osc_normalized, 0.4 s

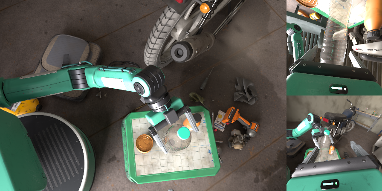R 556 -397 830, 65 72 -25, 75 -55 38, 110. L 626 -261 702, 5 -85 -53, 100 5 0, 107. Camera 485 -270 1362, 17 27 -95, 86 -51 1

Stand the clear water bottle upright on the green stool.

[0.000, 0.000, 0.000, 0.000, 0.000, 0.000, -1.00, 0.000, 0.055, 0.035, 0.000, 0.000, 0.000, -0.97]
